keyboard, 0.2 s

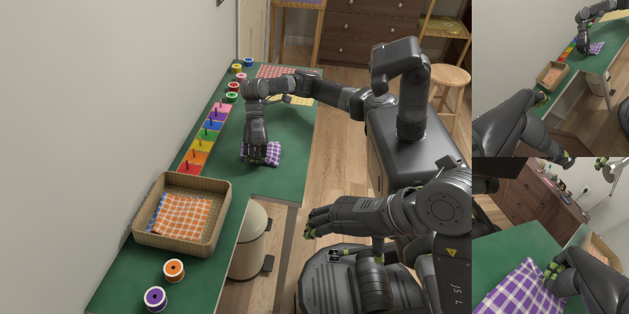R 74 749 838, 0 100 -1, 3 -1 -100, 0, tips 18 39 125, 21 54 124, 4 50 121, -12 60 122, -28 62 109. L 193 515 351, 0 100 0, 81 0 -59, 96, tips 15 12 123, 21 -106 124, 4 -106 125, -13 -107 122, -28 -104 102. Base. Camera 1598, 0 67 75, 100 1 0

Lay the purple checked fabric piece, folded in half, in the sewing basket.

R> a1 f3 s3
